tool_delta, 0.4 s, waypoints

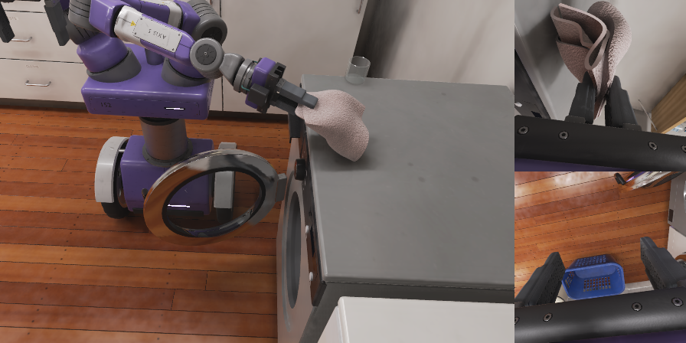R -403 344 655, 0 100 0, 100 0 -2, 94. L 124 435 590, 90 21 -38, 19 -98 -8, 18. Camera 1383, 4 73 68, 100 -5 0

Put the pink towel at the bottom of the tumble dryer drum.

R500500500 L469472531498503500491
